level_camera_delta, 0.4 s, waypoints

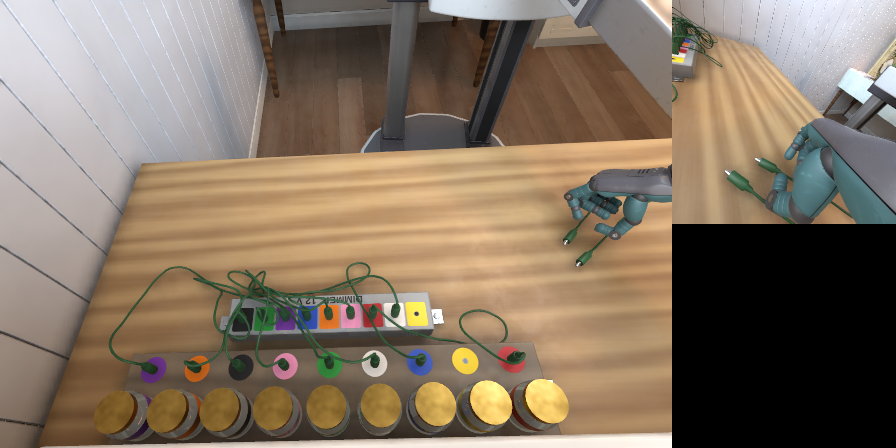R 402 556 355, -21 96 -21, -71 0 71, 7, tips 18 29 104, 18 67 105, 6 36 86, -8 31 78, -18 32 70. Base. Camera 582, -4 83 56, 100 5 0

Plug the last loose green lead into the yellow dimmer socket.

R484522495500501500501t500499500i499500499m500500500r500500499l501500500 B500500500
